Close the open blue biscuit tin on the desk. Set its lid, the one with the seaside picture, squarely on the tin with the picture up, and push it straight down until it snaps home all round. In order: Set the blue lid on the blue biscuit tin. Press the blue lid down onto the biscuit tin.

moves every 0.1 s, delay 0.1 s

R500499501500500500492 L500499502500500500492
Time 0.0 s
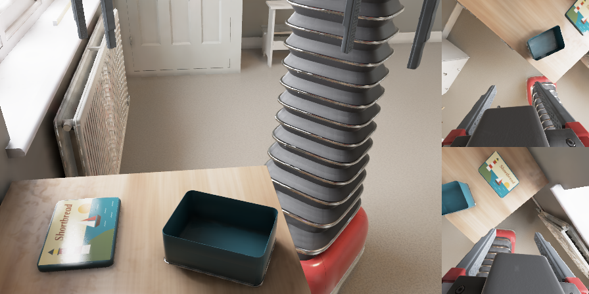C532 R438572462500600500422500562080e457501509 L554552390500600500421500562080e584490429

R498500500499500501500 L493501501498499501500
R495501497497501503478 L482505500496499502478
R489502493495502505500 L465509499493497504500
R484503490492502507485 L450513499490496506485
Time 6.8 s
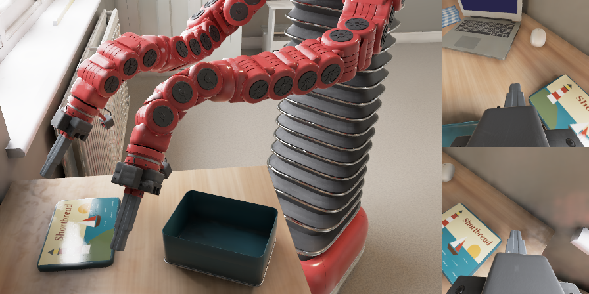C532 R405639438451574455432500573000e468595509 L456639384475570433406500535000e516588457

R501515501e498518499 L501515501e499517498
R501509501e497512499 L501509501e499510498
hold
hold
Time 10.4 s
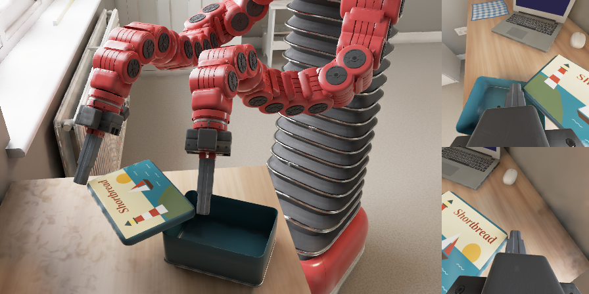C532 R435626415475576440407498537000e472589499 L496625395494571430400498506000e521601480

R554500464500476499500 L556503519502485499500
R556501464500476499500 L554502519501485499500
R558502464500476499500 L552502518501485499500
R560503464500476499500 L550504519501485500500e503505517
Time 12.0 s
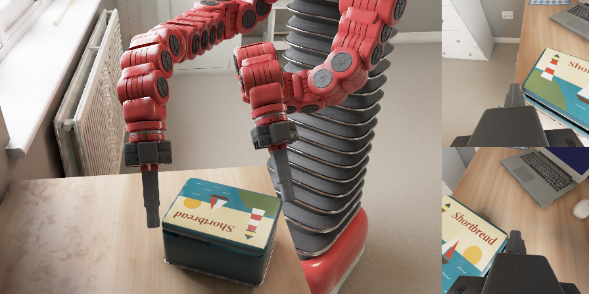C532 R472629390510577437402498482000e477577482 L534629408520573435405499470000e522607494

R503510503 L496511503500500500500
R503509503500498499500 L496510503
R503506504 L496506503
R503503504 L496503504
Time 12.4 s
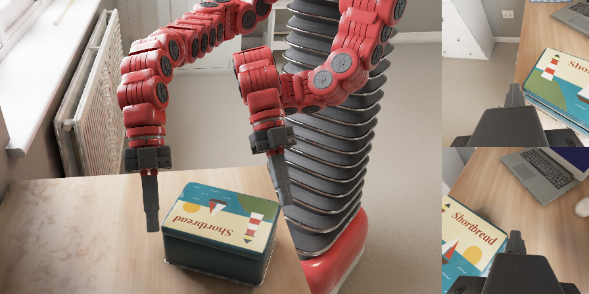C532 R472632390510577437402498482000e477579482 L533633409521573435405500469000e522609495

R503502505499499499500 L496501504499501501500
R503501504498500499500 L496501504498501500500
R503502504497500499500 L496502503497501500500
R503502503496499499500 L497502503496501500500
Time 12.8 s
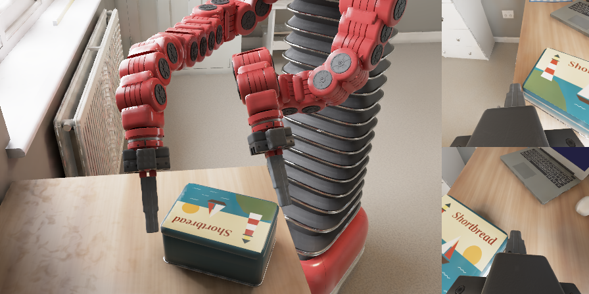C532 R471633391511577437402499482000e476582483 L532634410521572434405500469000e522610497

R504506502 L497505501497501500500
R505508501 L498508501
R505507501 L498507500
Le502500502
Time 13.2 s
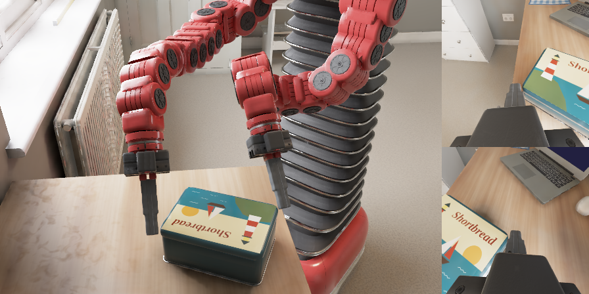C532 R471636391511575434402499482000e476587485 L532636410522570432405500469000e523613499

R505500501
L498500501
hold
R504500501
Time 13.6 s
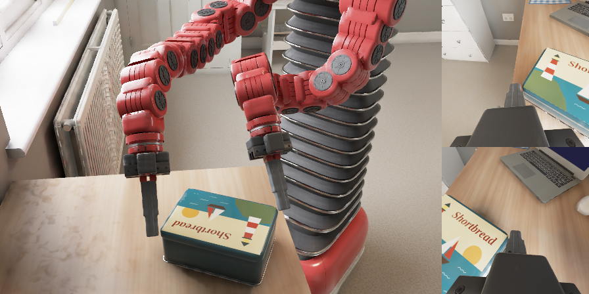C532 R471636391511574434402499482000e476588485 L532636410522570432405500469000e523613500

R501500500 L502500502
R498497499 L505497503
R498489499500500499500 L505489502
R501479501 L500480499500501500500
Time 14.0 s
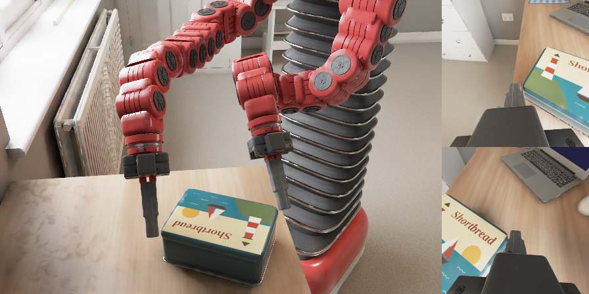C532 R471636391512575434402499481000e475587485 L533636411521570432405499470000e524613500

R519482508e507497508 L483481492
R534491514e517510513 L467489485
R533502514501500499500e519515512 L469500486
R520505508e512513505 L482507491
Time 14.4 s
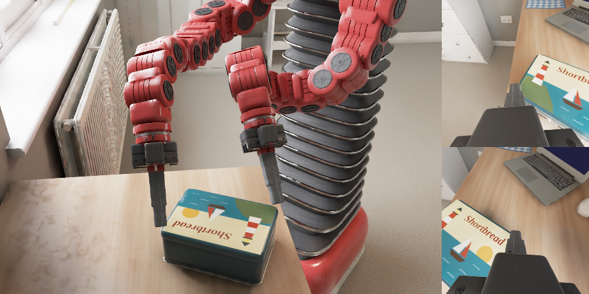C532 R477632394512574434402499482000e477586487 L527631408521570432405500470000e521609497

R507508502e504507500 L494508497
R503507500500500500500e500503498 L500507499
R502506499 L500506500500501500500
R502507499 L500507499
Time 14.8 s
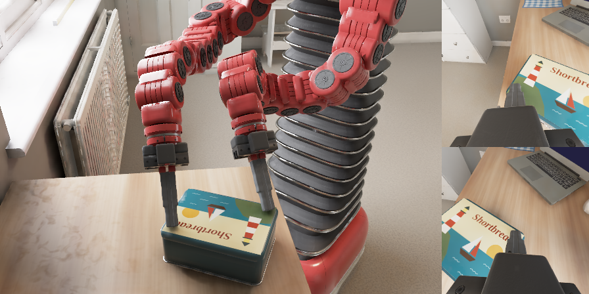C532 R480633395512574434402500482000e480589488 L524633406521570431405500470000e521611494

R501508499 L500507499
hold
hold
R501497501 L500496501
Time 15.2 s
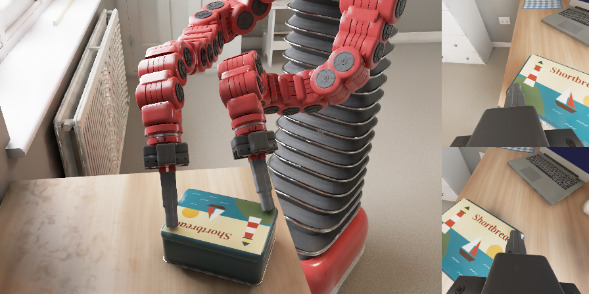C532 R480633395512574433402500482000e480590488 L524633406521569431404500471000e521611494

R501487502 L500487501502500502510
R500484505 L501485499502499508507
R499484508 L502487496501497515510
R498489512 L503493495501496520500
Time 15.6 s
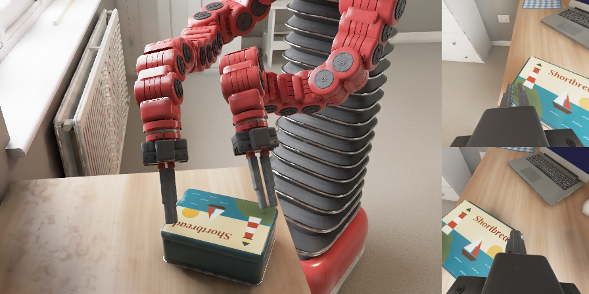C532 R479630395512574434402500482000e480588488 L524630405518571432405496470010e521609493

R497494512 L503497492502495522509
R497496511 L503498492502495523500
R497496510e498503503 L503498491502495523505e511496487
R498495511e498502506 L502498492501496523500e512497488
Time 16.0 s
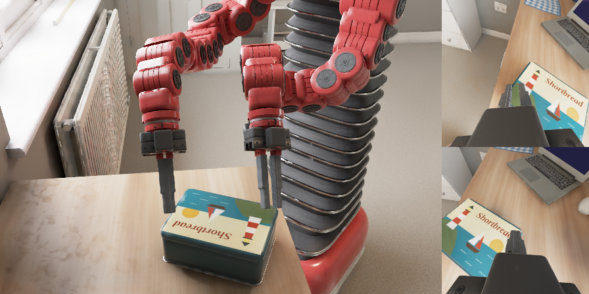C532 R478628399512574434402500482000e480589491 L525630403503575434410473465019e524604491

R497495511e498502506 L503497492501496522504e512498488
R497495512 L502498492502496522500
R497495511 L503497492502495522505
R497495511e499503503 L503497492502495523500e515502487
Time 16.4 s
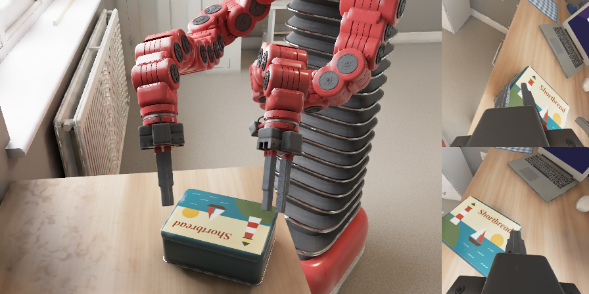C532 R477627402512574434402500482000e481590493 L525629400487574435422451460028e528603488

R497496511e503507502 L503497492501495523504e515508487
R497495511e503507501 L502497492501496523500e517511486
R497495511 L503496491501496523505e518509486
R497495510 L503496492502496523500e518508487
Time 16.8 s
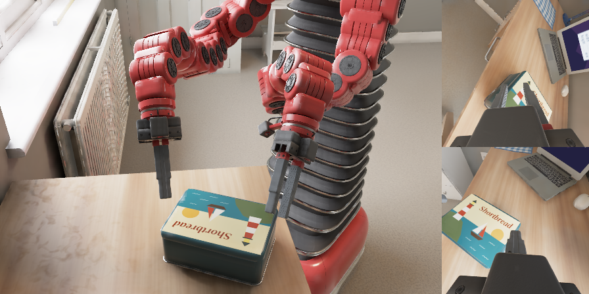C532 R476625406512574434402500482000e482592495 L526629397471570434440433456037e533604484

R497495511e503505501 L503495492502496523505e518510489
R497496511 L503495492502495523500e518511490
R498496511 L503496492502495522504e517511492
R497495511 L503495491501496522500e518512493
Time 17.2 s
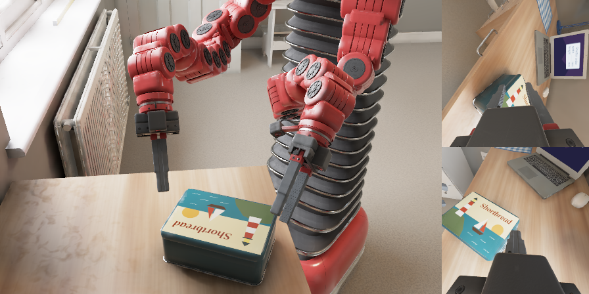C532 R474624409512574434402500482000e483594495 L527627394457561433462421452046e539607480

R497499511 L503498492501496521500e518515495
R498516507 L503515494501497516500e520530499
R500536504 L502536498e521544505
R503548501 L499548501e517546510
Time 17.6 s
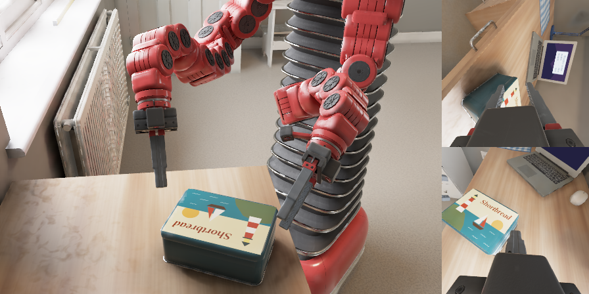C532 R473626412512574434402500482000e485596496 L528629391447551432483415449046e545612479

R504546499 L497548503e512538514
R506533499 L495533504e506525512
R507520499 L494519504e503517508
R507508498 L493508504e501511505
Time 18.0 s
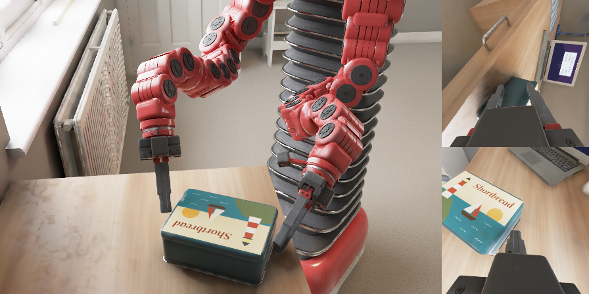C532 R474641411512575435402500482000e489606497 L527644391447551432484415449046e550626482

R509503498 L492503504e501509503
R508500498 L493501503
R507500499 L494500502500500500506
L494500501
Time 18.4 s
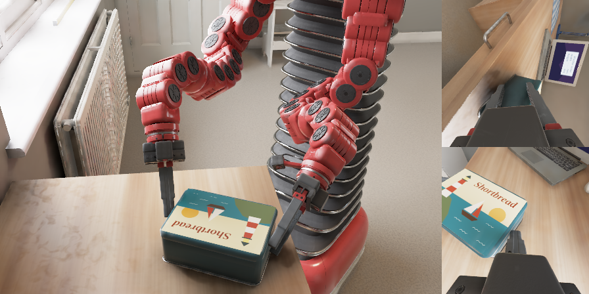C532 R476642411511575434402499483000e491607497 L525645392448551431484415449046e550629484

L494499501500501500512
R507500499 L494497500
hold
L495498500
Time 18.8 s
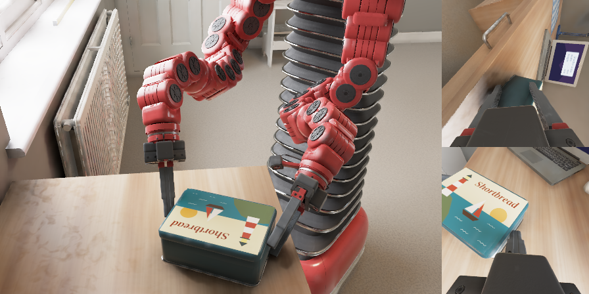C532 R476642411511575434401499483000e492607497 L525645392448551431484415449057e550629484

hold
hold
L496498502
hold
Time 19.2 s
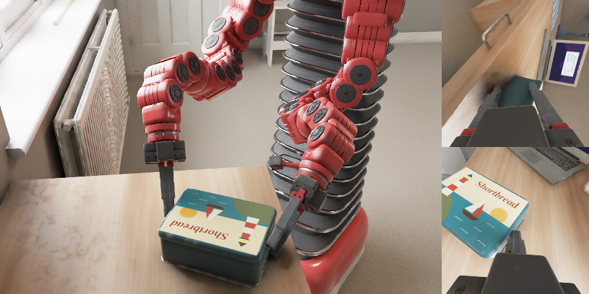C532 R476642411510575434401499483000e492607497 L524645391448551431483415449058e550629483

R506500499 L496498502500501501493
R505499500 L498499503
R502499501 L501499503500501501492
R498497503 L506498502
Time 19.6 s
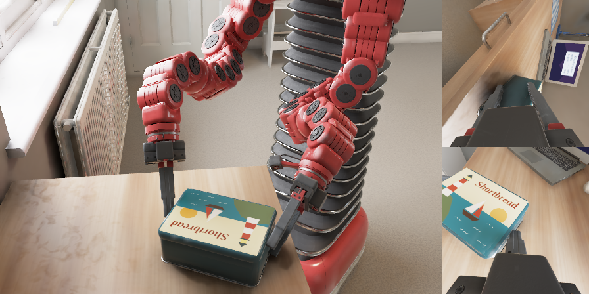C532 R476642411511575434401499483000e492607497 L525645391448551431483415450046e550629483

R494493504 L510494501
R492479504 L511480499500501501500
R492463504 L509464499
R496449502 L504451499
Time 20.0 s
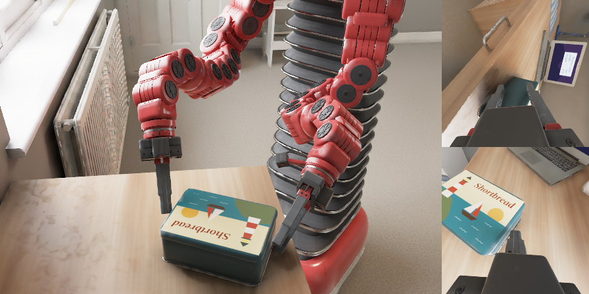C532 R474639412512575434402500482000e489606497 L527642392447551432484415450046e551628482

R499447501 L501447500500500499496
R502463498 L498462503500502493500
R503481494 L497480506499503485494
R504497492 L496496508498505480500e489493493
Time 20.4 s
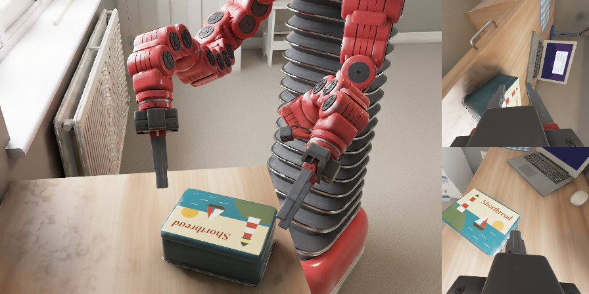C532 R474624411512574434402500482000e485596496 L528627392448552432480416450037e549620476

R503502491 L497501509498505478495e486493497
R503503491 L497501509498505478500e483491500
R503502491500501500500 L498502510498505477495e481490502
R504502491 L498502510498505477500e480491504
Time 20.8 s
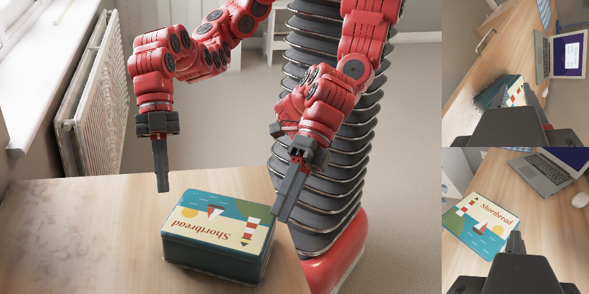C532 R475625408512575435402500482000e483594495 L526628394459563434457423453027e545618475

R504503491 L498501509498505477496e479491505
R504503491 L498501509498504477500e479493506
R504503491 L498501509498504477495e478492508
R503502491 L498501509498504477500e478493509
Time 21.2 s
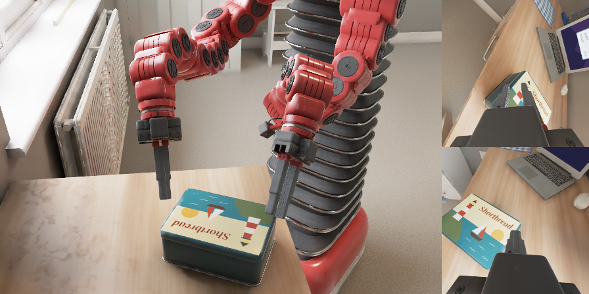C532 R476626404512575435401500483000e482593493 L525629397474571434435437458018e538615476

R503502491 L498500509498505477495e478493510
R503502491 L498500509498505477500e478494512
R503503491499501500500 L499500509498505478496e480495513
R503502491 L499500509498504478500e480497514
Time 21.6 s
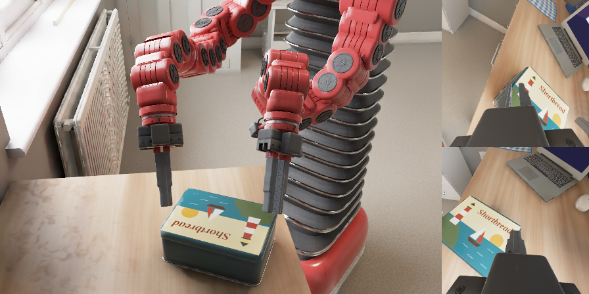C532 R477627401512575435401500483000e481592492 L525629400490574434419456463009e531612480

R503502491e500498497 L498500510498504478500e482498515
R504502490e499498496 L498499510498504477500e482498516
R504503490e498494493 L498499509498505477491e483499516
R504503491e499495495 L498499508498505477500e486499516
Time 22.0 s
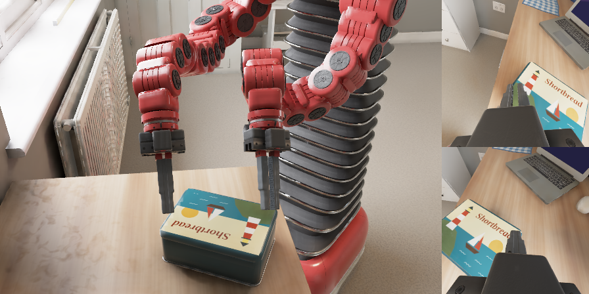C532 R478629398511574434401500483000e481591490 L524630403506574433408478467002e525611485

R502503492 L498499508498505479500e489501515
R503508495 L498506507499504485500e496504512
R502513497e498501498 L499511504e500509507
R501514499e500508498 L501513501
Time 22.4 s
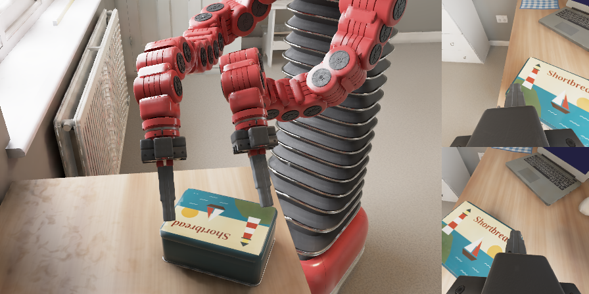C532 R479631395511574434401500483000e481589488 L523631405519570432404499473000e520611490

R501511499e500507498 L501511499
R501506499 L501507499
R501508499 L501507499500500500500
L500507499
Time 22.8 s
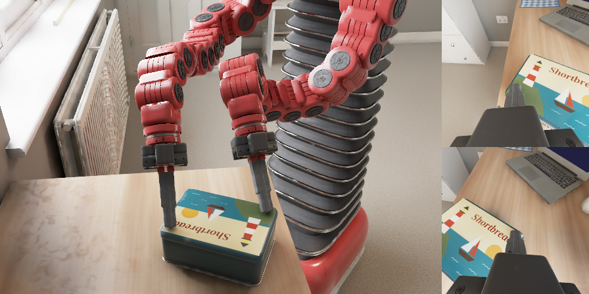C532 R479634395511574433401500483000e481591488 L523633405519570431404499473000e521614491

L500507499
hold
hold
hold
